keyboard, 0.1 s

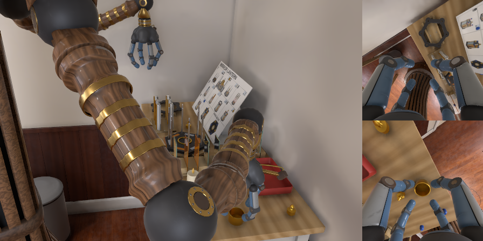R 187 636 720, 0 100 0, -91 0 -42, 66, tips 0 -43 179, 43 0 179, 0 43 179, -43 0 179. L -160 411 1460, 0 100 0, 89 0 45, 66, tips 0 43 179, 42 0 179, 0 -42 179, -42 0 179. Camera 694, 1 44 90, 100 -3 0

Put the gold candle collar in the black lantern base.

R> d1 f7
